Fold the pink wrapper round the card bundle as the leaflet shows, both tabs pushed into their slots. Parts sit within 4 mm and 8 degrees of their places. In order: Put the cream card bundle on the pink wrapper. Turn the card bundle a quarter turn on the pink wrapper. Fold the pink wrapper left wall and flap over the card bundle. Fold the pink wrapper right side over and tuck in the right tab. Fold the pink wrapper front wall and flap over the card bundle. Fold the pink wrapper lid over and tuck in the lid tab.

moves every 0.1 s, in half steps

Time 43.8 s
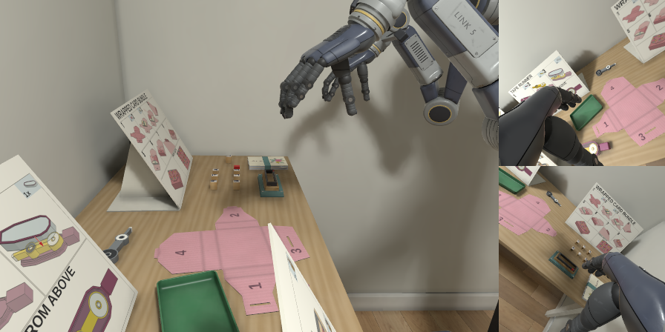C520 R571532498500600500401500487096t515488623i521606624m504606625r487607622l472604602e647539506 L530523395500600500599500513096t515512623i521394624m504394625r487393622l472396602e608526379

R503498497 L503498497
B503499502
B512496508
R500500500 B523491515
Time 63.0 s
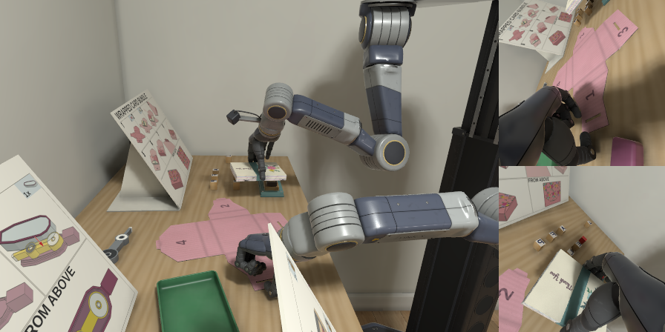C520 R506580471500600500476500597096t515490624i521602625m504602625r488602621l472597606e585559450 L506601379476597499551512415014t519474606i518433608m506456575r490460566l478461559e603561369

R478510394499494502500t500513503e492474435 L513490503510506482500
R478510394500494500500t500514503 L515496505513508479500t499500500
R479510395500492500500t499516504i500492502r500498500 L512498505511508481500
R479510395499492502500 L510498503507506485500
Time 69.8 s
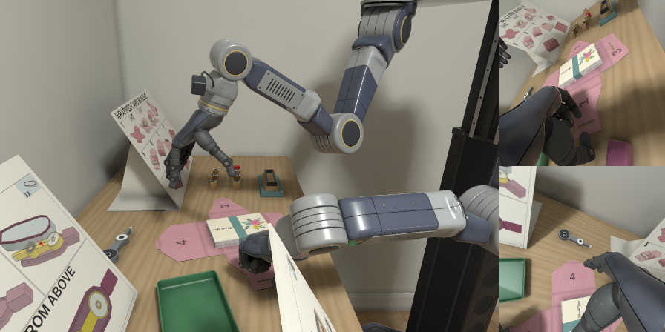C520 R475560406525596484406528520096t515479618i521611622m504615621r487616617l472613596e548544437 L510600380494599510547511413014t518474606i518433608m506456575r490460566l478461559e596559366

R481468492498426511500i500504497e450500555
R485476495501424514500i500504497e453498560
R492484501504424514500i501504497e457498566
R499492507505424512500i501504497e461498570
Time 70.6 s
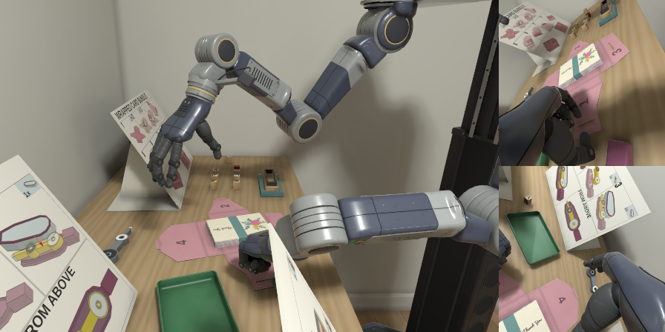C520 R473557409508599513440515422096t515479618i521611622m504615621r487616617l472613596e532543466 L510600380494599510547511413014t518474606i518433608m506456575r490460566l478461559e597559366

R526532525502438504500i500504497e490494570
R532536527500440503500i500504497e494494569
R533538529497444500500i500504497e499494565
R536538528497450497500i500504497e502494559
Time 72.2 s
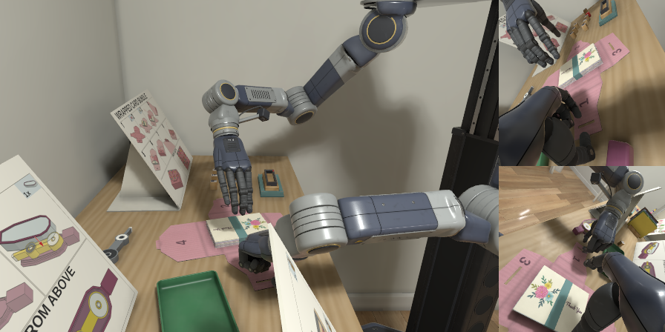C520 R495579425500600500531500405096t515479618i521611622m504615621r487616617l472613596e537540502 L510600380494599510547511413014t518474606i518433608m506456575r490460566l478461559e596559366

Ri500504497
Ri500504497
Ri501504497
Ri501503497
Ri501503497
R503498497i500503497
Ri500504497
Ri500504497
Ri500504497
Ri500504497
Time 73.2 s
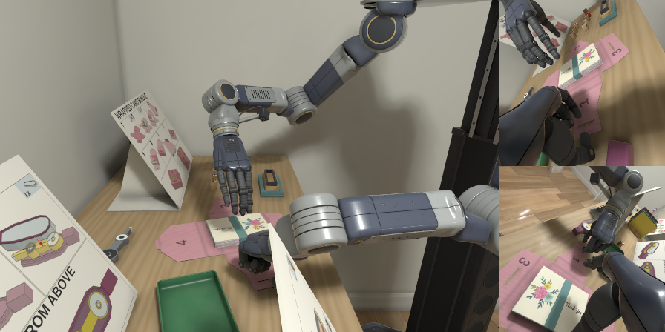C520 R495579425500600500531500405096t515479618i521611622m504615621r487616617l472613596e537540502 L510600380494599510547511413014t518474606i518433608m506456575r490460566l478461559e596559366

R503524500t500501500i500503497r500499500l500499501
R503566500i500503497
R503572500i500503497
R503536500i500503497
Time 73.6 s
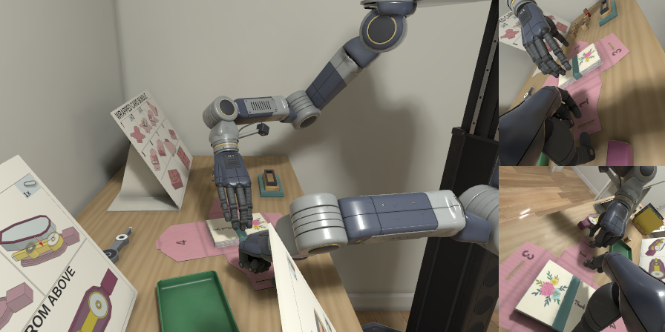C520 R495589425500600500531500405096t515480618i521611622m504615621r487615617l472612597e540544500 L510600380494599510547511413014t518474606i518433608m506456575r490460566l478461559e596559366

Ri501503497
R502498501500500500500
hold
R503498500i500502499
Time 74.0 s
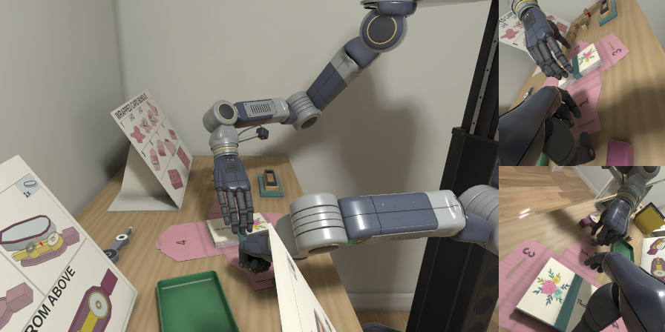C520 R495591425500600500531500405096t515480618i521613620m504615621r487615617l472612597e540544500 L510600380494599510547511413014t518474606i518433608m506456575r490460566l478461559e596559366

R503508500
R504522501500498500500
R503532503
R502534501
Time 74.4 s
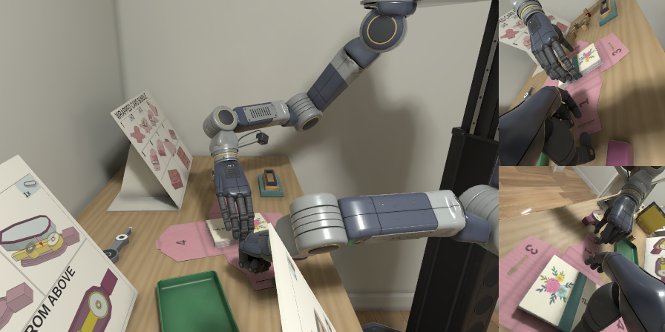C520 R495595425500600500532500405096t515480618i521614620m504615621r487615617l472612597e541545499 L510600380494599510547511413014t518474606i518433608m506456575r490460566l478461559e596559366

R503526500e497500497
R503512500
hold
hold
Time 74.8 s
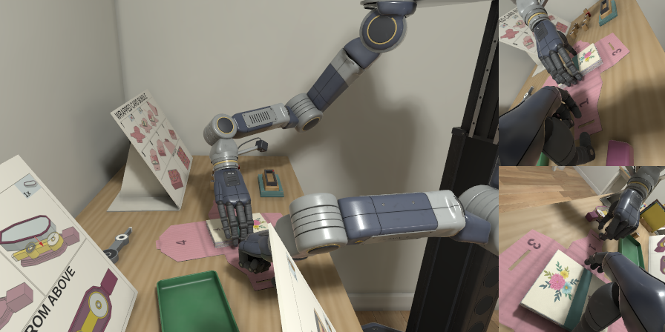C520 R495599425500600500532500405096t515480618i521614620m504615621r487615617l472612597e541545499 L510600380494599510547511413014t518474606i518433608m506456575r490460566l478461559e596559366

Rt500506505i500491505m500491505r500493505l500490506
Rt500510506i500487506m500488505r500490505
Rt500510505i500487505m500488504r500489504l500493505
Ri500495502m500495501r500495501l500499501
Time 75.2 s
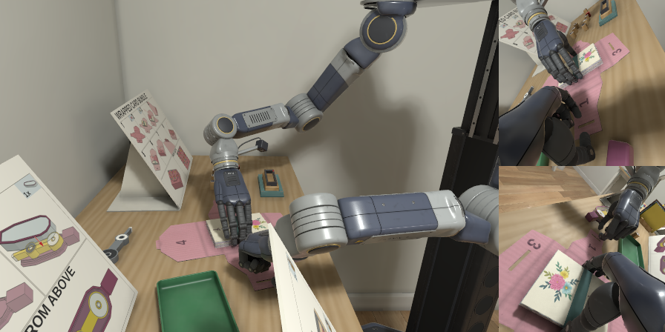C520 R495599425500600500531500405096t515488623i521603625m504603625r488604621l472603603e541545499 L510600380494599510547511413014t518474606i518433608m506456575r490460566l478461559e596559366

Rt500501500i500498501m500500501r500493500l500499501
Rt500513503i500491502m500498500r500494500l500495503
Rt500526504i499483503m500493500
Rt501536504i499480503m500491500r500494501
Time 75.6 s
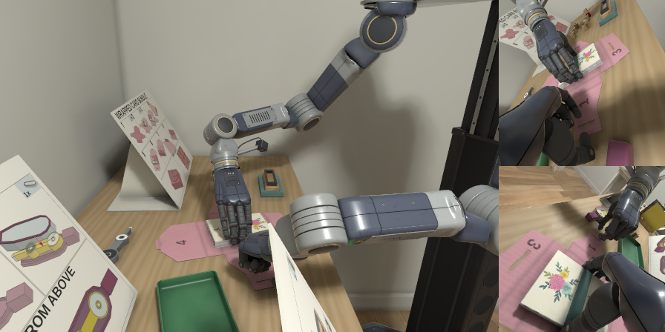C520 R495599425500600500531500405096t515489623i521601625m504601625r487601621l472598606e541545499 L510600380494599510547511413014t518474606i518433608m506456575r490460566l478461559e596559366

R503496500t500529504i499485503m500494501
R503488500t500522504i500488503m500497501r500495501
R501480498t500517503i500490502r500496501
R500472500t499515503i500490502m500497500
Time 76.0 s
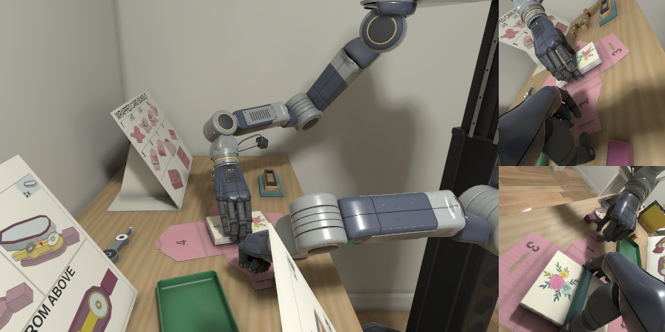C520 R495596425500600500532500405096t516490624i521602625m504601626r487601621l472598606e540545499 L510600380494599510547511413014t518474606i518433608m506456575r490460566l478461559e596559366

R503474500m500498500
R503484500t499515503r501497501
Rt499514503i500492502
Rt499513503
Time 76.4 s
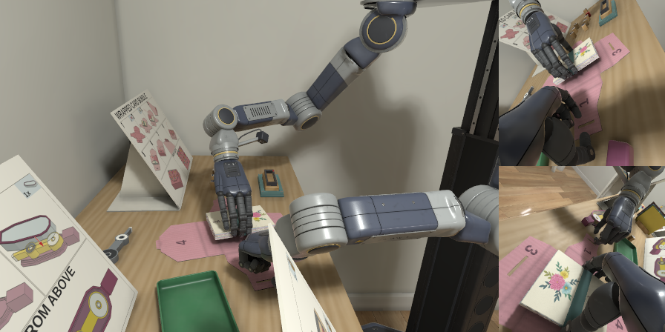C520 R495594425500600500532500405096t515489623i521602625m504602626r488601622l472598606e540544500 L510600380494599510547511413014t518474606i518433608m506456575r490460566l478461559e596559366

R502498501500498500500m500499500r500498500
Rt499512503i500492502
R501498498t499513503
Rt500517503i500490502m500497500r500497501
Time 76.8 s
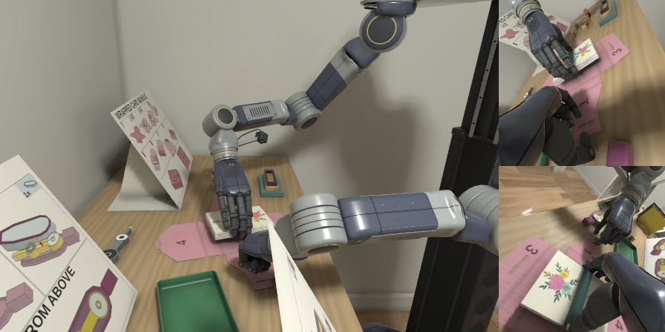C520 R495594425500600500532500405096t515489623i521602625m504602626r488601621l472598606e540544500 L510600380494599510547511413014t518474606i518433608m506456575r490460566l478461559e596559366

Rt500529504i500484503m500494501r500495501
R503498500500506500500t501534503i499481503m500492500r500494501
R503498500500514500500t500527504i499484503m500494501r500495501
R503500500500522500500t500522504i500487503m500495501
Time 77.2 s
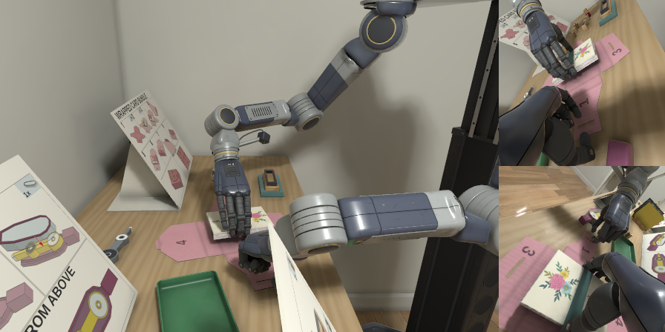C520 R495594425500600500525500403096t515490624i521602625m504601626r487601622l472598606e541545500 L510600380494599510547511413014t518474606i518433608m506456575r490460566l478461559e596559366

R503500500500530500500t499518503i500489502m500496500r500496501
R502498501499536502500t499516503m500497500
R502498501499538502500r500497501
R503498500500536500500i500491502
